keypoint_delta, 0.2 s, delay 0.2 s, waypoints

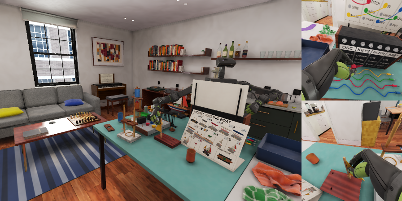R 88 469 1127, 46 74 -49, -73 0 -68, 0, tips 16 42 124, 21 54 124, 3 53 122, -10 40 66, -21 39 60. L 825 394 1245, -64 69 34, 46 -1 89, 2, tips 16 -35 124, 16 -60 125, 7 -45 62, -10 -42 56, -22 -42 51. Base. Camera 1404, 1 24 97, 100 -3 0

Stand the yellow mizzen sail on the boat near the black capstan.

R503394493499500500499500500t501519492i499491497m501492496r500500500l500499500 L501500500496501495500500503t501489496i502511496m500500500r500501500l500500500 B501500500
